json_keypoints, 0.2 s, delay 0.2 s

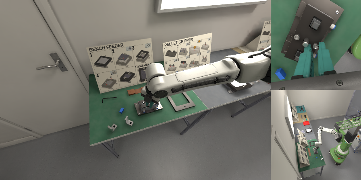R 766 -20 73, 0 0 -100, -83 -55 0, 14. Base. Head -22 50. Camera 513 167 569, 59 -23 -77, -37 -93 0
{"arm": {"points": [766.4, -20.1, 192.6, 780.3, -10.6, 72.6, 752.1, -29.3, 72.6]}, "base": [0.0, 0.0, 0.000], "head": [-0.377, 0.881]}

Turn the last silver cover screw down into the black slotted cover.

{"arm": {"points": [762.9, -23.5, 192.0, 769.8, -8.2, 72.0, 755.5, -38.9, 72.0]}, "head": [-0.379, 0.879]}
